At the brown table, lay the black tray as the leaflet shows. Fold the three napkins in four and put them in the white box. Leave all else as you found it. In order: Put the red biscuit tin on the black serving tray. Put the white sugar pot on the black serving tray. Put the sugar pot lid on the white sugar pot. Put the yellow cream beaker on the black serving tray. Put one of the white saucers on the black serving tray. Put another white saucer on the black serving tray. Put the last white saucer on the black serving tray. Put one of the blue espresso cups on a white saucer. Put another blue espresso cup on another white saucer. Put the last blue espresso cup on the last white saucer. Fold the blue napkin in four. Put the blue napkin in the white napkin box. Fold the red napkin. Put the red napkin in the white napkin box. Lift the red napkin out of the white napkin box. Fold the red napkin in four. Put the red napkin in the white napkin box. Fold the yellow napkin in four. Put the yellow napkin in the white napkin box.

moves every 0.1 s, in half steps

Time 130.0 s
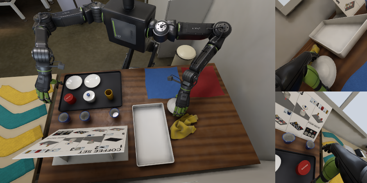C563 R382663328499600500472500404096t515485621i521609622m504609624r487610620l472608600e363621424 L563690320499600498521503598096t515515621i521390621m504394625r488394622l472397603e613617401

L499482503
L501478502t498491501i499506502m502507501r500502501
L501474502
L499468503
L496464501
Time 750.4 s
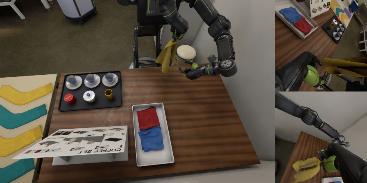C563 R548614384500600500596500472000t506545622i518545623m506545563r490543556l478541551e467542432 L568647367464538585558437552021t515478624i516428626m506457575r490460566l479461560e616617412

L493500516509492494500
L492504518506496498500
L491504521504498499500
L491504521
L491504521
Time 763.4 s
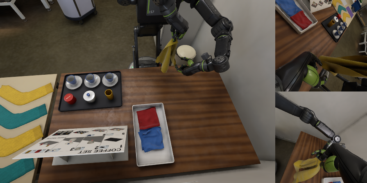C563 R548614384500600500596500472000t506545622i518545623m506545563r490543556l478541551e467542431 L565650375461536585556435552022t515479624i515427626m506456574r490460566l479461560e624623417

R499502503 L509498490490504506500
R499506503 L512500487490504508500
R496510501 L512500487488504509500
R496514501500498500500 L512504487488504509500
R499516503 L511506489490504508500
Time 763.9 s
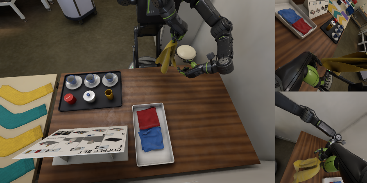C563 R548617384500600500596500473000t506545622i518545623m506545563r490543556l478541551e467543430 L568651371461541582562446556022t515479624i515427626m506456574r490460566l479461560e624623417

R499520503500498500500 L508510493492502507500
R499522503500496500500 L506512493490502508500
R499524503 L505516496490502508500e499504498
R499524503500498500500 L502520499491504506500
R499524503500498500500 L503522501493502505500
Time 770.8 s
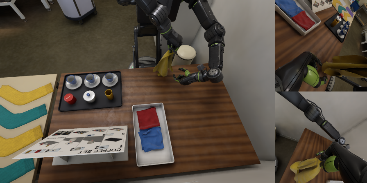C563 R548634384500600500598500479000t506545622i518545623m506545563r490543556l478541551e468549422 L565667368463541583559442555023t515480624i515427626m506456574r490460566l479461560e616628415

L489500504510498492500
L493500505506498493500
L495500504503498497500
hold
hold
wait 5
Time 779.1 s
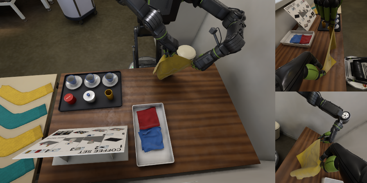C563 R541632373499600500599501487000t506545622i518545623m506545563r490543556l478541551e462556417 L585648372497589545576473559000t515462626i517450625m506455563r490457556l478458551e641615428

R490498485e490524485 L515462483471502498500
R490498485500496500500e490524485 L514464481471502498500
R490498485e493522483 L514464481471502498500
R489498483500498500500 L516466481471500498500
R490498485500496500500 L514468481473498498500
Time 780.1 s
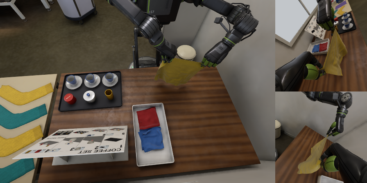C563 R537632363500600500600500492000t506546622i518546624m506545563r490543556l478541551e459565411 L589632357499600502576500565000t515461626i516448626m506455563r490457556l478458551e645611431

R480500487e490520491 L490496459
R480500487e491516493 L488500458
R480498487 L486502458
R480498487 L485500456
R482500488 L487502456
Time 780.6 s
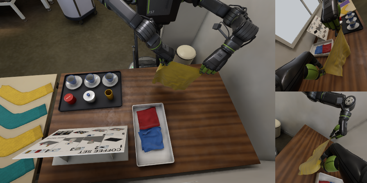C563 R534632359500600500600500492000t506546622i518546624m506545563r490543556l478541551e457568410 L585632347499600501576500565000t515461626i516448626m506455563r490457556l478458551e635609422

R482500488 L487502456
R482498488 L487502456
R482498488 L487500456
R483498490 L487500456
R483500490 L488502459
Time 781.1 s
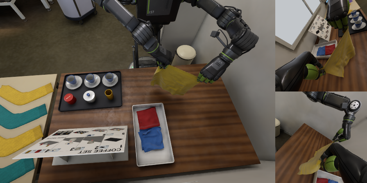C563 R530632354500600500600500492000t506547622i518546624m506545563r490543556l478541551e457570408 L578632333499600501576500565000t515460625i516448626m506455563r490457556l478458551e622606414

R484500491 L492502462
R485500495 L496500467
R486498497 L498502473
R488498498 L502502482
L506502489
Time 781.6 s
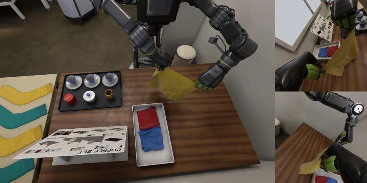C563 R528632351501600500600499492000t505547621i517547624m506545563r490543556l478541551e457572408 L575632325499600501576500565000t516460625i516447626m506455563r490457556l478458551e609602409

R493500505 L510502494
hold
hold
L512502502
hold
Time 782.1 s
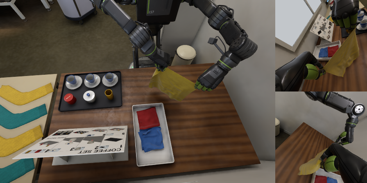C563 R528632350501600500600499492000t505547621i517547624m506545563r490543556l478541551e457572408 L574632324499600500576500565000t516459625i516448626m506455563r490457556l478458551e607602409

hold
hold
hold
hold
hold
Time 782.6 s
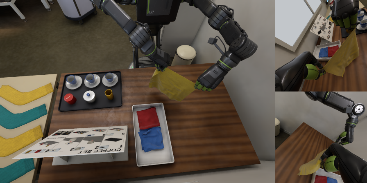C563 R528632350501600500600499492000t505547621i517547624m506545563r490543556l478541551e457572408 L574632324499600500576500565000t516459625i516447626m506455563r490457556l478458551e607602409

hold
hold
hold
hold
hold
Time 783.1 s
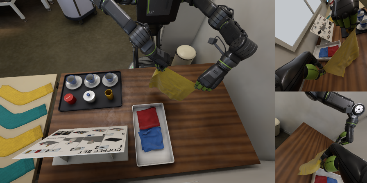C563 R528632350501600500600499492000t505547621i517547624m506545563r490543556l478541551e457572408 L574632324499600500576500565000t516459625i516447626m506455563r490457556l478458551e607602409

hold
hold
hold
hold
hold
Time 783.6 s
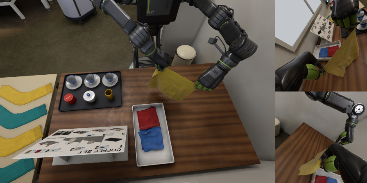C563 R528632350501600500600499492000t505547621i517547624m506545563r490543556l478541551e457572408 L574632324499600500576500565000t516459625i516447626m506455563r490457556l478458551e607602409

hold
hold
hold
hold
hold
hold
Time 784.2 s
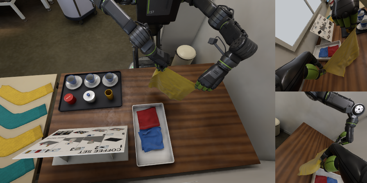C563 R528632351500600500600500492000t505547621i517547624m506545563r490543556l478541551e457572408 L574632324499600500576500565000t518458625i516447626m506455563r490457556l478458551e607602409

hold
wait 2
R496502506
R496504506
R498508505 L508502503
R500514506500500500500 L507504506
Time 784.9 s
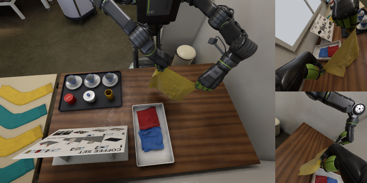C563 R528633351500600500600500492000t505547621i517547624m506545563r490543556l478541551e457572407 L574632324499600500576500565000t518458625i516447626m506455563r490457556l478458551e607602409

R500518506498502501500 L507506508
R503520507 L506506510
R507520512501502502500 L506508515
R509520518 L507508519
R513518523500502500500 L511508523e532508511
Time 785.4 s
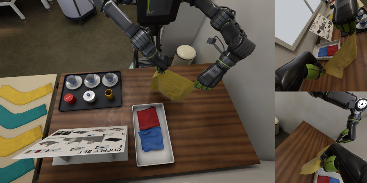C563 R529639352500600500600500490000t506547622i518546624m506545563r490543556l478541551e457573407 L575634327500600500576500565000t518458625i516447626m506455563r490457556l478458551e613605411

R515518526 L514510529500500500500
R517514532 L518512534
R519512538 L519512538
R520512539 L519510538
R518512540 L520512539
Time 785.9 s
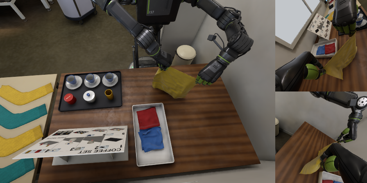C563 R534643359500600500599500489000t506547622i518546624m506545563r490543556l478541551e457571408 L579636334500600499576500565000t518458625i516447626m506455563r490457556l478458551e626609416

R517510538 L520512539
R519510538 L522512539
R519510538 L522512539
R517512538 L522512539
R517512538 L520514539
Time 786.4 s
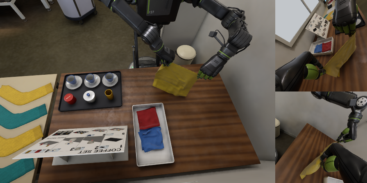C563 R540646370500600500599500489000t506547622i518546624m506545563r490543556l478541551e459567410 L585640345500600499576500565000t518458625i516447626m506455563r490457556l478458551e637613424

R517512538 L519514538
R517514538 L519516538
R517518536 L518516536
R515520533 L518520534
R514522531 L517524532e523508525
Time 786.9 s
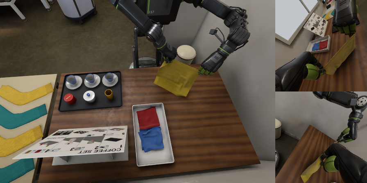C563 R545651380500600500599500489000t506547622i518546624m506545563r490543556l478541551e463565410 L591645354500600499576500565000t518458625i516447626m506455563r490457556l478458551e645616432

R514526531 L517526532e524506527
R512528532 L514528531
R512530532 L514530531
R512530530 L514530529
R512530530 L514532529
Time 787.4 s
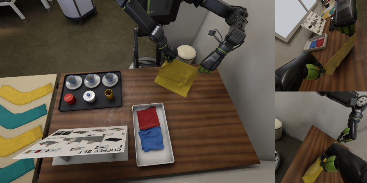C563 R550659388500600500599500490000t506547622i518546624m506545563r490543556l478541551e470564409 L595653362500600499576500565000t518458625i516447626m506455563r490457556l478458551e651619440

R512530530 L514532531
R514530529 L516530530
R514530529 L515530528
R511528528 L513528527
R510526526 L510526526
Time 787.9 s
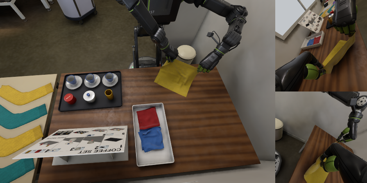C563 R554667395500600500599500489000t506547622i518546624m506545563r490543556l478541551e479565408 L599661370500600500576500565000t518458625i516447626m506455563r490457556l478458551e656622448

R506522521 L508522520
R504516516 L507516517
R503510512 L504510511
R501506508 L503506507
hold
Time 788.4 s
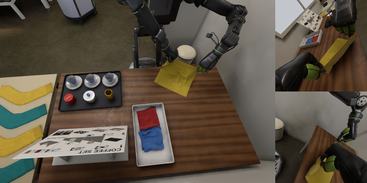C563 R556672398500600500599500490000t506547622i518546624m506545563r490543556l478541551e484566408 L601665373500600500576500565000t518458625i516447626m506455563r490457556l478458551e658623452

hold
R497498503 L499498503
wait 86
R498500501 L498498501
R496502500 L497500499
R494502496502500499500 L497502497502502499500
R491504495 L493504494504504499500
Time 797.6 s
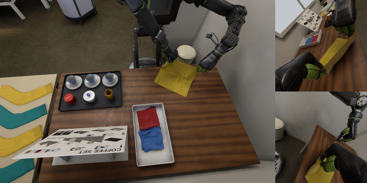C563 R555672398500600501599500489000t506547622i518546624m506545563r490543556l478541551e483567407 L601666373500600501576499565000t518458625i516447626m506455563r490457556l478458551e657623452

R490506491502500499500 L492506490504504499500
R489508487504502499500 L491508488504504499500
R488508485505502496500 L490510487503504497500
R486508482505502496500 L487510484503504497500
R483508479506502498500 L486508480505502496500
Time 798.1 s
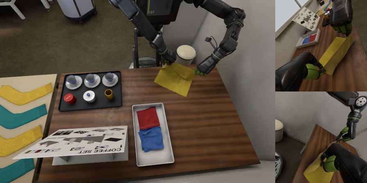C563 R553675394502600504599498488000t506546622i518546624m506545563r490543556l478541551e477573404 L599669369502600504579496562000t518458625i516447626m506455563r490457556l478458551e654625446

R482508477507502497500 L486508480507502495500
R482508477507504495500 L485508478507500495500
R482508475507504495500 L485510478507500495500
R484506476507504497500 L485510478507500495500
R484506476507504497500 L487508477507500495500
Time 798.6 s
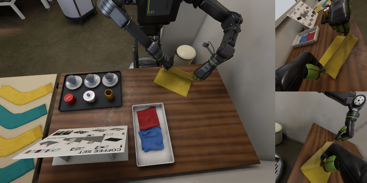C563 R549678387505599511599496485000t506546622i518546624m506545563r490543556l478541551e468582401 L595673363506599512579488561000t518458625i516447626m506455563r490457556l478458551e647626437

R484508476509506494500 L487510477507500495500
R482510477509506496500 L485512478507498495500
R482512477507508497500 L486514480507498495500
R485514478507508497500 L486516482507500495500
R486516480507510497500 L486518482507500495500
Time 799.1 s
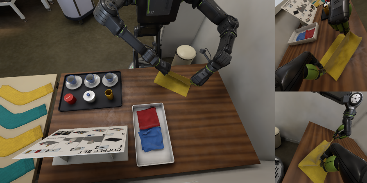C563 R545681381509598519597495478000t506546622i518546624m506545563r490543556l478541551e461591399 L592677357510598519578480560000t518458625i516447626m506455563r490457556l478458551e639627428

R486516480507510497500e486534497 L488518481507500495500
R486516482510510498500e486536497 L489518483507500495500e465496471
R486516482510512498500 L487518484507498495500
R486516482507510497500 L489518483507498495500
R487516484507510497500 L490518487507500495500
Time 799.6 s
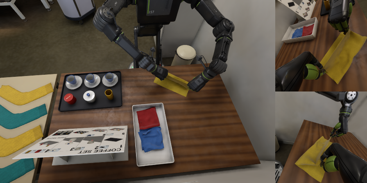C563 R542686375514596526595495468000t506546622i518545624m506545563r490543556l478541551e458599399 L589683352514596526576473559000t518458625i516447626m506455563r490457556l478458551e629627421

R489516487508510499500 L491516488505500496500
R491514488506510500500 L491516488505500496500
R492512490506510500500 L494516491505498496500
R493510492506508500500 L496512495505498496500
R496508495504508500500 L497508497
